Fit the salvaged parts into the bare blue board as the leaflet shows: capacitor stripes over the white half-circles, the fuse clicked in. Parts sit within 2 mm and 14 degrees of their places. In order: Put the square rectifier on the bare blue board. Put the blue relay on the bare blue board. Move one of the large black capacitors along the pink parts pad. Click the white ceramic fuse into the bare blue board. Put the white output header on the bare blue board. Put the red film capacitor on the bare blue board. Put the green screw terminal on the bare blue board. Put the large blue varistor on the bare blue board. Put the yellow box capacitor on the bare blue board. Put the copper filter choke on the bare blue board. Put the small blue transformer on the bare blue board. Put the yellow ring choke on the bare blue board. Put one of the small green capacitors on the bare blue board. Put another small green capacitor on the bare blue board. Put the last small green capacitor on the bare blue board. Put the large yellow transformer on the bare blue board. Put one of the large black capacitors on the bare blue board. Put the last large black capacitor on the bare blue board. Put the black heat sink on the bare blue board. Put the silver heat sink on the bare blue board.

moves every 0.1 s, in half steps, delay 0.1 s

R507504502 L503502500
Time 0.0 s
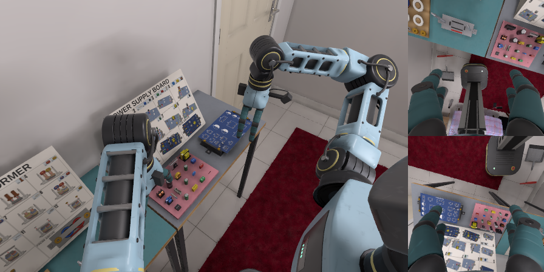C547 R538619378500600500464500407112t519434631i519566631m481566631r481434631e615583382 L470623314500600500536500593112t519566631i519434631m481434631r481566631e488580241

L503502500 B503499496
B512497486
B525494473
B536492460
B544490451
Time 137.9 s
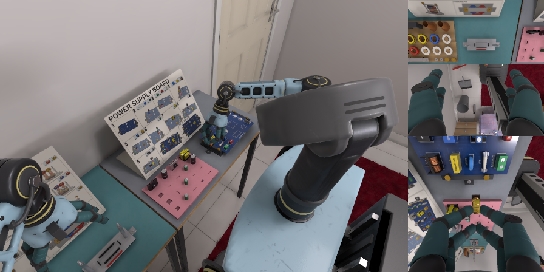C547 R512676410475591466580500440008t519489630i519513631m481506628r481494629e597616410 L433623291500600500561500579112t519566631i519434631m481434631r481566631e444593219

R605504596
R605502596
R605502596
R603502595499498499500
R598504589
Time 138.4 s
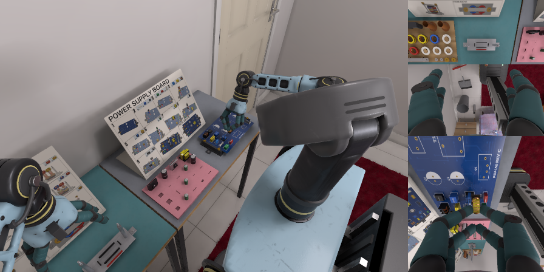C547 R533676430475590465580500440008t519489630i519513631m481506628r481494629e608613405 L433623291500600500561500579112t519566631i519434631m481434631r481566631e444593219

R589510581
R573524566
R556536549
R535542530
R518542516
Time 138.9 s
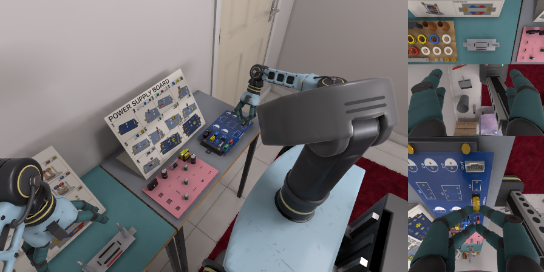C547 R549680445475590464581499441008t519489630i519513631m481506628r481494629e608613405 L433623291500600500561500579112t519566631i519434631m481434631r481566631e444593219

R508528506i500484493
R503516500
hold
R500502497
hold
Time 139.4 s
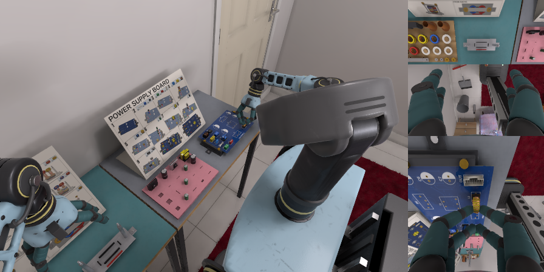C547 R551684446476590465581499441008t519489630i519513631m481506628r481494629e607614406 L433623291500600500561500579112t519566631i519434631m481434631r481566631e444593219

hold
hold
hold
R499500496
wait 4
R501500499499500501500
R501500499497500503500t500508497i500483492
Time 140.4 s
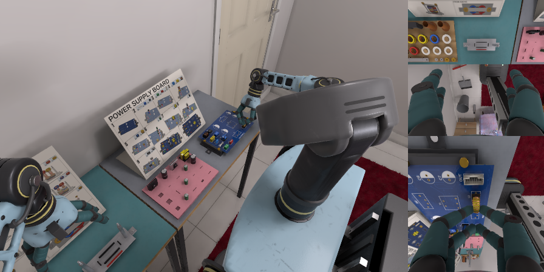C547 R550684446476590465581499441008t519489630i519513631m481506628r481494629e607614406 L433623291500600500561500579112t519566631i519434631m481434631r481566631e444593219

R501504499
R501506499
R501508499
R501508499
R500500497
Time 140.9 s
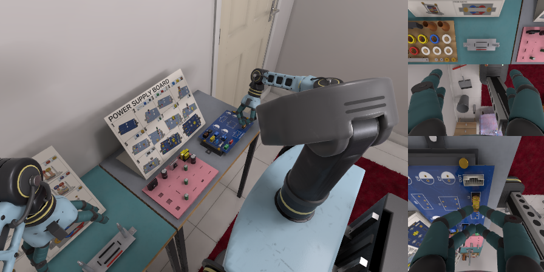C547 R551685446475590464581499441007t519488631i519512630m481506628r481494629e607615406 L433623291500600500561500579112t519566631i519434631m481434631r481566631e444593219

hold
Ri500494498m500494497r500506497
Rt500503499i500497499m500496498r500504498
Ri500495498m500495497r500505497
Rt500504499i500493498m500493497r500507497
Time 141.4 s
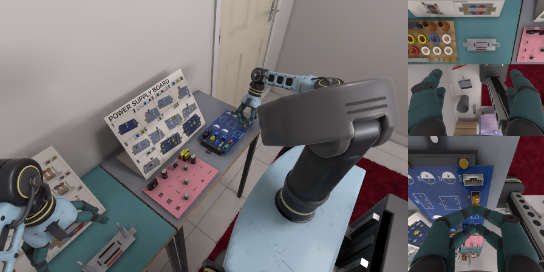C547 R551684446475590464581499441000t519493629i519506628m481506628r481494628e607615406 L433623291500600500561500579112t519566631i519434631m481434631r481566631e444593219

Ri500493497m500492496r500508496
R499504496t500502500i500495499m500495498r500505498
R499500496t500496501i500503501m500503501r500497501
R496490493t500492502i500509502m500509502r500491502
R492476489500500500500t500491502i500509503m500509502r500491502
R476466476t500489502i500512503m500510502r500490502
R458462457503500500500t500494501i500507501
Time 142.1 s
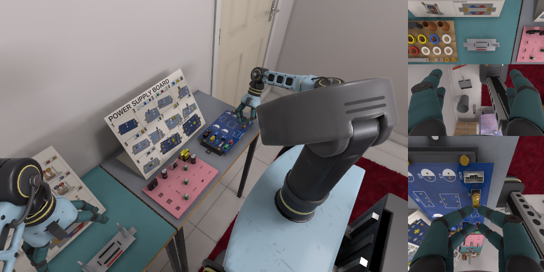C547 R550682446475590464581499441009t519487630i519512630m481512630r481488630e607614406 L433623291500600500561500579112t519566631i519434631m481434631r481566631e444593219

R436472437504500499500
R418484421i500501500
R405494411503500497500
R401500407503500497500
R400502405506500497500
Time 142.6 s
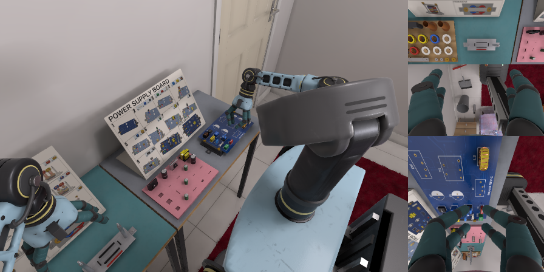C547 R536677433476591466581499441021t519481631i519519631m481518631r481482631e608613405 L433623291500600500561500579112t519566631i519434631m481434631r481566631e444593219

R400502405506502497500
R398502404506502497500
R398500404
R400500405504500499500e432514524
R400500405506500497500
